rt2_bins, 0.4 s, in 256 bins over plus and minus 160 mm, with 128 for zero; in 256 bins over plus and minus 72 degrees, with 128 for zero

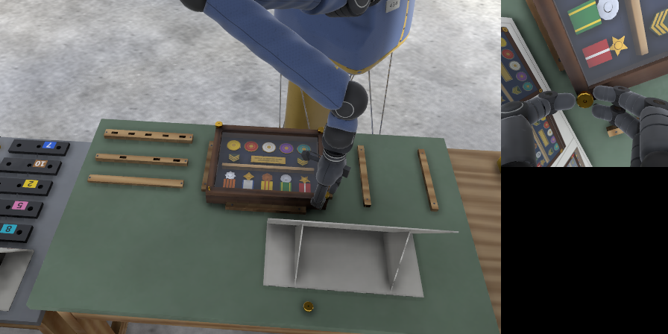R 390 -681 63, 0 1 -100, -25 97 1, 24, tips 0 -25 158, 15 22 159, -15 22 160. Base. Camera 735 -1365 1094, -43 46 -78, 72 69 1

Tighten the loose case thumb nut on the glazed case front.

0 128 127 128 127 128 126 232 128 132 128 128 125 129 128 124 128 128 128 128
